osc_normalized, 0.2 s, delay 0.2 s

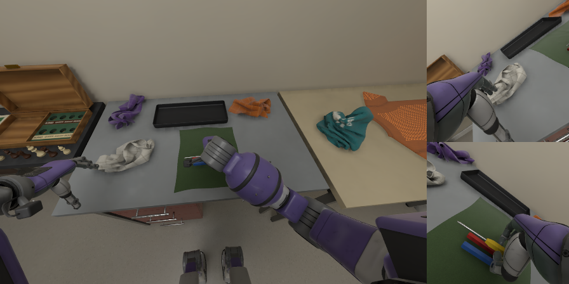R 424 -14 839, 0 0 -100, 100 4 0, 5, tips 18 33 106, 18 60 107, 6 45 65, -11 42 57. L 315 359 925, 0 0 -100, -100 0 0, 96, tips 15 12 123, 21 -106 124, 4 -106 125, -13 -107 122. Base. Head -5 55. Camera 143 -6 1341, 57 -5 -82, -9 -100 0

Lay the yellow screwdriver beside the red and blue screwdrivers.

[-0.001, 0.001, -0.020, 0.000, 0.000, 0.000, 0.99, 0.000, 0.000, 0.000, 0.000, 0.000, 0.000, 0.000, 0.000, 0.000, 0.000, 0.000, 0.000, 0.000, 0.000, 0.000, 0.000, 0.000, 0.000, -1.00, 0.000, 0.000, 0.000, 0.000, 0.000, 0.000, 0.000, 0.000, 0.000, 0.000, 0.000, 0.000, 0.000, 0.000, 0.000, 0.000, 0.000]
